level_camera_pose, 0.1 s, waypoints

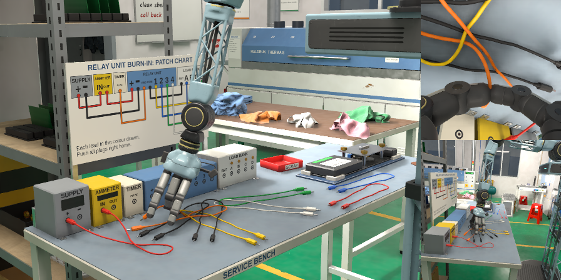R -125 524 1525, -32 95 -7, -15 -12 -98, 0, tips 0 -11 157, 30 95 176, 0 6 160, -30 95 177. Base. Camera 571, 0 21 98, 100 1 0
R469631631468595493485488402000t500500500i500500500m500500500r500500500 B500500500

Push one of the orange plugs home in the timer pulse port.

R468631628470594486508487401000t500510494m500482488r500501500
